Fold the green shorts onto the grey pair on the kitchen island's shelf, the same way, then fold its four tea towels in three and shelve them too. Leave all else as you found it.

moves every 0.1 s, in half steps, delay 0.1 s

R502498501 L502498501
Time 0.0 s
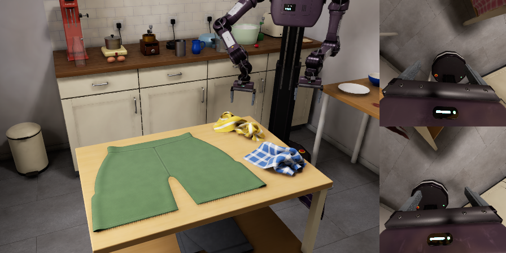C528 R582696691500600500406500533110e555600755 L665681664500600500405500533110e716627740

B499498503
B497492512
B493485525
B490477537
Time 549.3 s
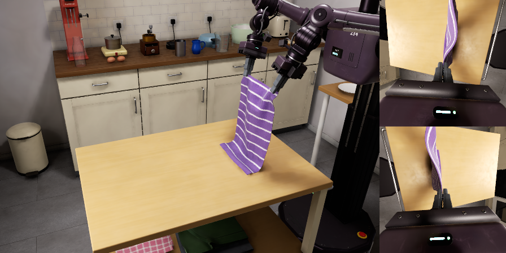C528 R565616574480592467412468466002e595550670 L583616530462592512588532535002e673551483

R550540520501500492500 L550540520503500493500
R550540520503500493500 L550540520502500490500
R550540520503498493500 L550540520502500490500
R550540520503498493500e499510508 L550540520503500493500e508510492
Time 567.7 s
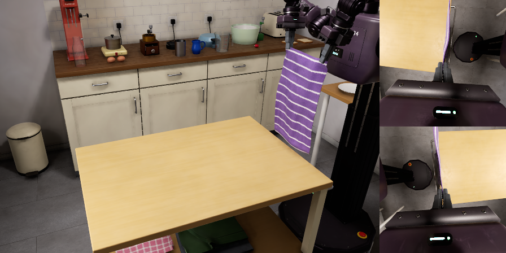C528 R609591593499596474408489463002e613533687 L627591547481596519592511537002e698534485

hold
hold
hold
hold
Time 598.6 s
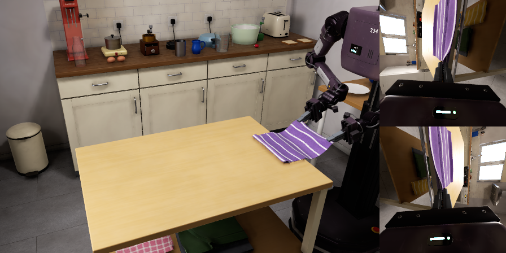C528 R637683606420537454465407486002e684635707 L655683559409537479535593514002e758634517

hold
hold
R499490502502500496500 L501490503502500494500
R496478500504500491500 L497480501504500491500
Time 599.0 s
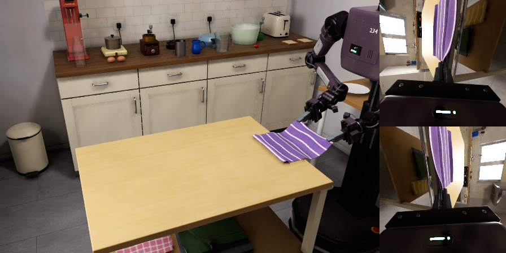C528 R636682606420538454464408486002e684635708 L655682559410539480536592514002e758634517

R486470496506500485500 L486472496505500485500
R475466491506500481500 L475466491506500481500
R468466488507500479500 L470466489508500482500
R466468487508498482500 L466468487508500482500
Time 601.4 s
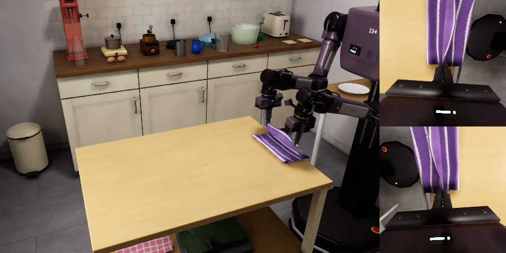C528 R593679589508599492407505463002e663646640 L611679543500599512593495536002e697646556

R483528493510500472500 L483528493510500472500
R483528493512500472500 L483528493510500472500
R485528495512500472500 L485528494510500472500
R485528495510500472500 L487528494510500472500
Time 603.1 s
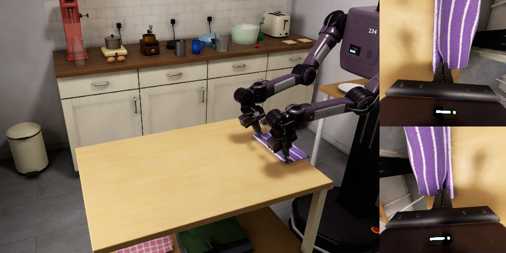C528 R587689587543590506416543467002e642630627 L605689540535590525584458533002e674630549

R503488503499500502500 L502490501
R501490503498500504528 L500490500498500504530
R498494499498500504500 L498492499
R496496498498500504500 L496496498498500504518
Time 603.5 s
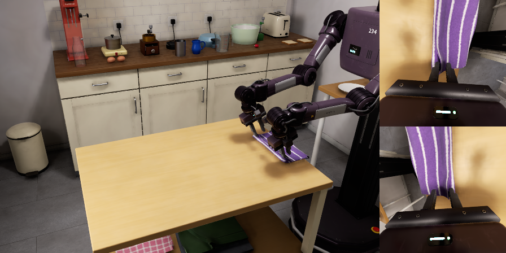C528 R587688587541591505415540467032e643631628 L605688540533591525585460534030e675631550

R494496498498500506500 L494496498497500507500
R492496499496500509500 L493494497496500509500
R492494499495500511500 L491494496496500509500
R491490496494500513503 L491492496495500511500
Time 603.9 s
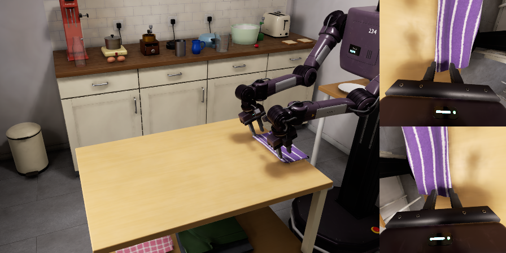C528 R584687586535593503412534466032e645632629 L603687539528593522587466535034e676632550

R491484496495500515500 L493486497494500515500
R494480499495500515500 L494480498493500517500
R502480501494500515500 L502480501493500517500
R510482502493500517500 L507482503495500517500
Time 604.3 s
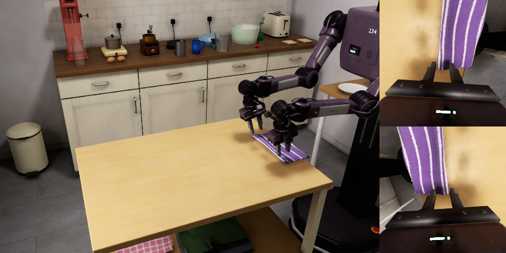C528 R583683585524597499409522465035e648636631 L601683539516597517591478536034e680636552

R514480504492500523500 L512478507492500523500
R517476505490500528500 L516474509488500528503
R524476506487500529500 L521476511487500529500
R527480508487500529503 L526480511489500530500
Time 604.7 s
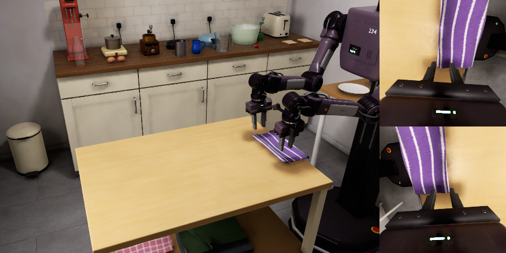C528 R586679586505599491407501464035e659644638 L604678541497599509593499537034e693644555

R526486509489500530500 L526486511489500530500
R526490509489500530504 L526492511489500530505
R530494511487500529500 L529494513489500530500
R534494513487500529500 L534494513487500529500
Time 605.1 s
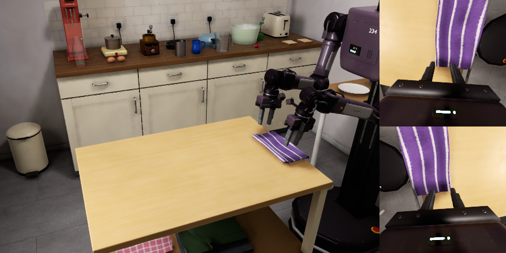C528 R593676588479596481410473465039e672650649 L611676543471596500589527536039e710651556

R534494513488500532500 L534494513487500529500
R533494514488500532500 L534494513488500532500
R533498514487500529503 L532496512488500532500
R532500512487500529500e534492582 L532500512489500530504e584490443
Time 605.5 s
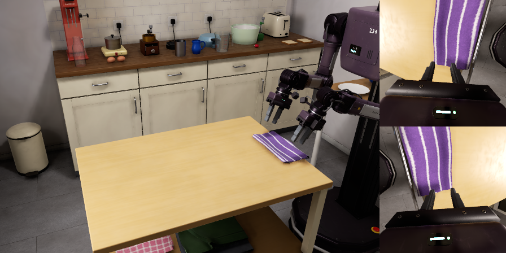C528 R599675591459587473418452468042e683652667 L617675546452587492581548533039e731652549

R533502510489500530500e520484589 L531502514489500530500e576478426
R534504513489500530500e508476593 L531504514489500530500e563468410
R534510513486500531500e501472588 L533510514488500532500e548464410
R534512513486500531500e506474570 L533512514488500532505e538466434
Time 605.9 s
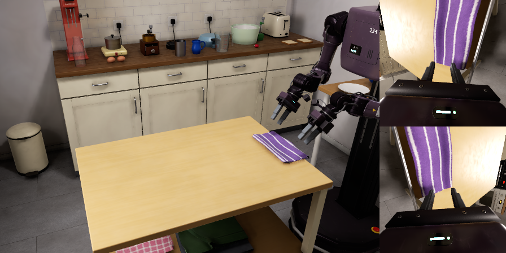C528 R607676594440573466432432474042e686647687 L624676549433572485567569528043e745645530

R534514513489500530503e514476552 L534514513487500529500e534474462
R534514513489500530500e522480540 L534514513487500529500
R531516514488500532500 L534514513486500531500
R531516514488500532500 L532516512486500531500
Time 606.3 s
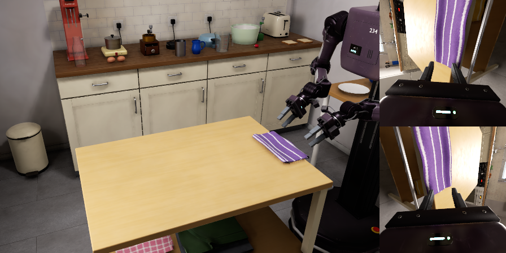C528 R614680597426553460450416481045e690642697 L631680551418553479550584520044e753641525

R528518510488500532500 L528518512488500532503
R525522509486500531500 L526522511488500532500
R520526509487500529500 L522526510489500530500
R520530509489500530500 L518532508487500529500
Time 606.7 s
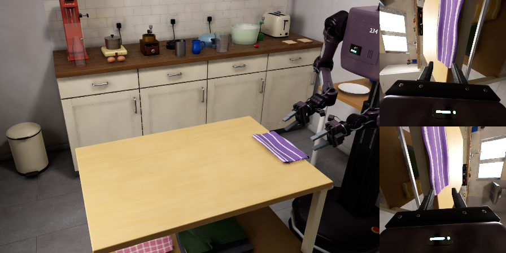C528 R619685599416531456471405489045e694641698 L637685554408530475528595512047e757640528

R517534507488500532500 L515534506486500531500
R514536504488500532500 L513534506488500532500
R510528502490500524500 L511530505491500525500
R508520501493500517500 L509520504493500517500
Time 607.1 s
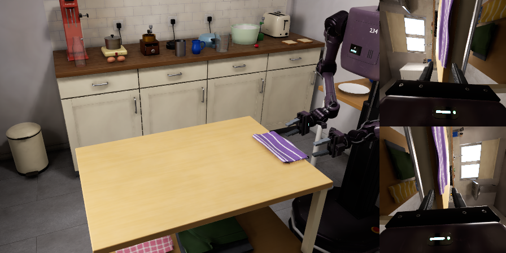C528 R622693600411506454494400498045e697644692 L640693555404506473506600503047e755644536

R506510502496500509500 L506510502496500509500
hold
hold
hold
R494500498 L494498498
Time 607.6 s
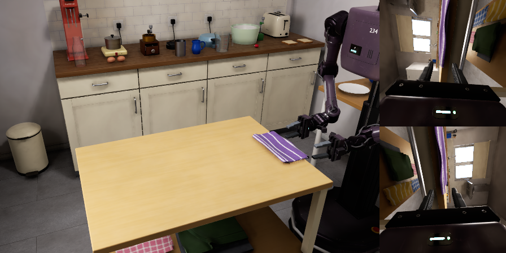C528 R623694600411504454496400499045e698645690 L640694555404503473503600502047e754645538

R486500496 L487498494500500500497
R477498492 L478500490
R472500490501500503500 L472500490500498500497
R470500489501502503500 L468500488
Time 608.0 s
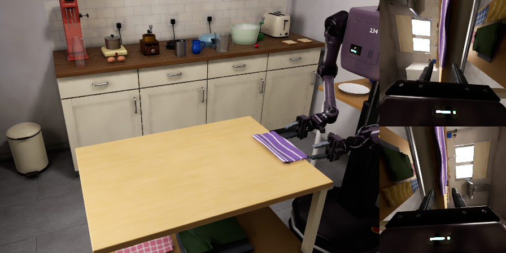C528 R619694599411503454497400499045e695646688 L636694554404503473503600502047e751646538

R470500489 L471500487499498502500
R470500489 L471500487
R471500492 L472500490
R477498492499500502500 L477498492
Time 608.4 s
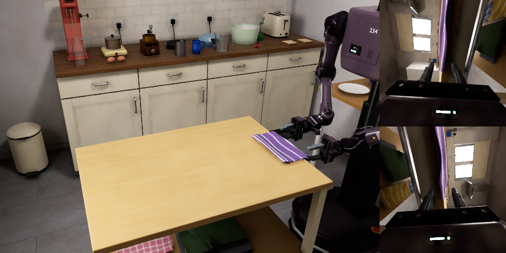C528 R611694596411503455497400499045e692648685 L628694550404502472502600501044e746648539

R485498494 L485498494
R494500498 L493498497
hold
hold
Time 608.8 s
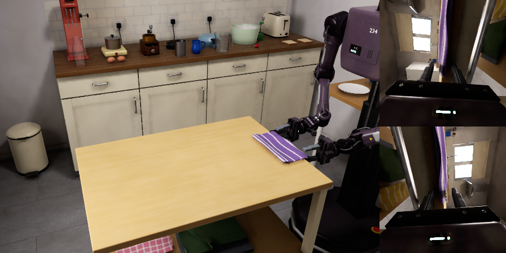C528 R608694595411502455498400499045e691648683 L626694549404502472502600501044e745648539

R500498500500502500491 L502498501497498501492
R500496500502502501482 L502498501497498501483
hold
hold
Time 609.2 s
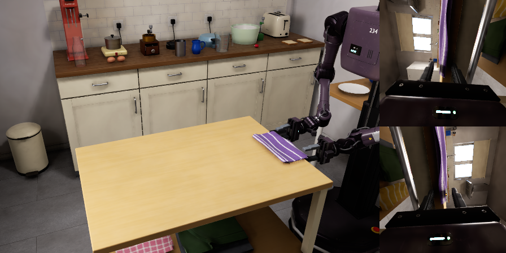C528 R608694595410502456498400499045e691648683 L626694550404502471502600500044e745648539

R502498501
hold
hold
R502500501500500500491 L500498500500500500491
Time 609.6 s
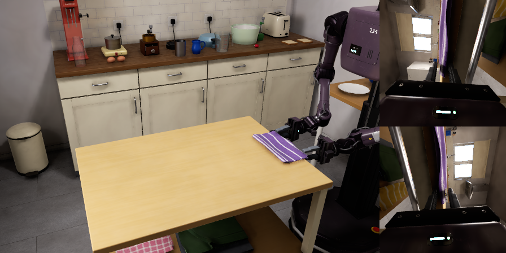C528 R608694595410502456498400499027e691648683 L626694550404501471502600500027e745648539

R502498501
hold
R500498500
R500498500500500500491 L502498501500500500491
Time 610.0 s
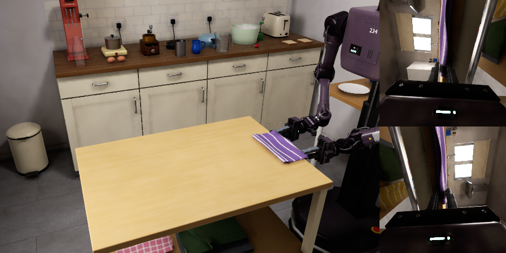C528 R608694595410502456498400498018e691648683 L626694549404502471502600500018e745648539

hold
hold
R502498501
R502498501500500500495 L502498501500500500495
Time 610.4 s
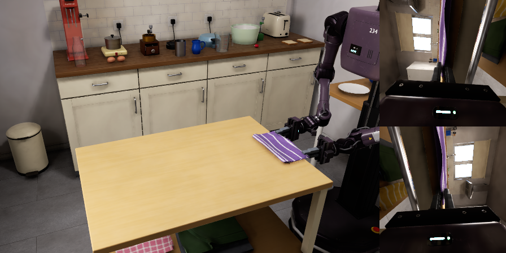C528 R608694595410502456498400499008e691648683 L626694549404502471502600500008e745648539

hold
R502498501
hold
hold
R500498500
hold
L500498500
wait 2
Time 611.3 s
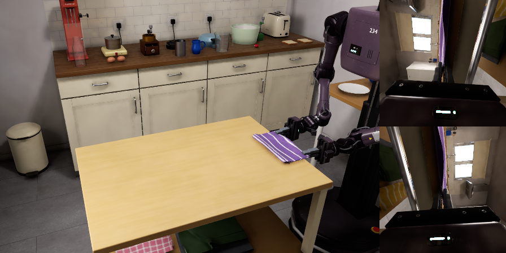C528 R608693595410502456498400498004e691648683 L626694549404502471502600500004e745648539

L502498501
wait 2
R504484502 L504484502
R507470503499500497500 L507470503501500498500
R514454504500500496500 L511454505502500494500
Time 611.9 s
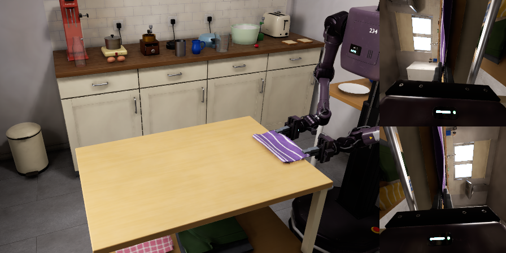C528 R609689595410504456496400499004e691648686 L627689550404504471504600501004e746647538

R517444505501500494500 L515442506503500493500
R518438508502500494500 L518438508502502494500
R522438510502500496500 L523438508502500496500
R526440511501500498500 L526440509501500498500e521482476
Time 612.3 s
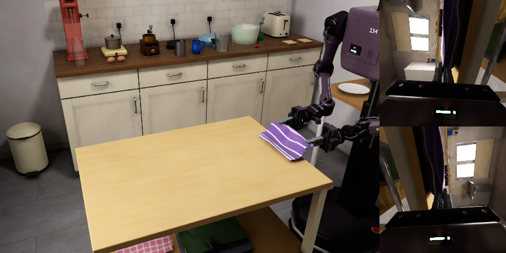C528 R612677596411508456493400497004e693644694 L630677551404508472508600503004e753643531

R530444511501500498500 L530442511501500498500e520482478
R536448513502500496500 L536448513502500496500
R541452516500500496500 L540452518
R546456520499500497500 L547456518501500498500
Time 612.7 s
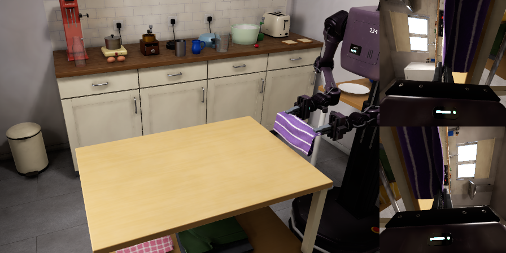C528 R621665600411511456489401496004e696639701 L639665555405511472511599504004e759639527

R548462521501500498500 L548462519501500498500
R541472516501500498500 L541472516501498498500
R530480511 L530480511501498498500
R515488505 L515490506
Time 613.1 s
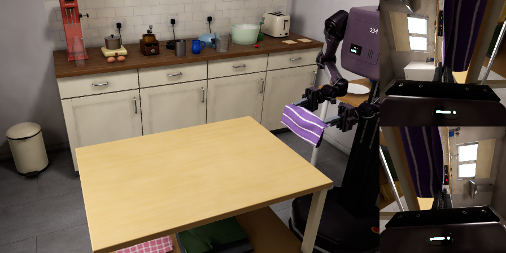C528 R629659603411513455488401496004e699635705 L647659558405514472513599505004e764636527

R504496502 L504496502
hold
hold
R502500501501500498500
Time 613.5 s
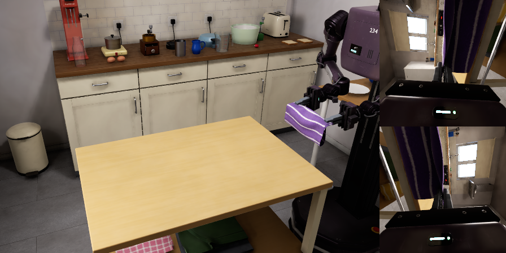C528 R629659603411513456488401496004e700635706 L647659558405513472513599505004e765636527

hold
hold
hold
hold
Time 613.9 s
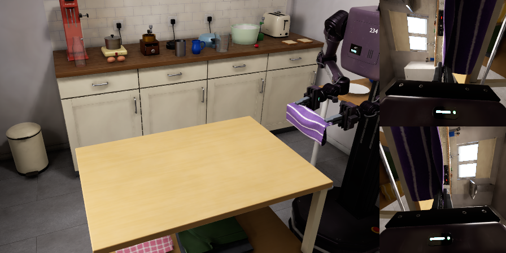C528 R629659603411514456487401495004e700635706 L647659558405513472513599505004e765636527

hold
hold
hold
hold
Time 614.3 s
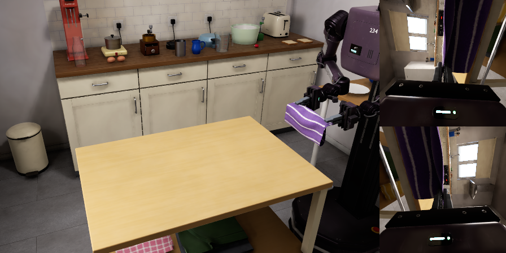C528 R629659603411514456487401495004e700635706 L647659558405513472512599505004e765636527

hold
hold
hold
hold
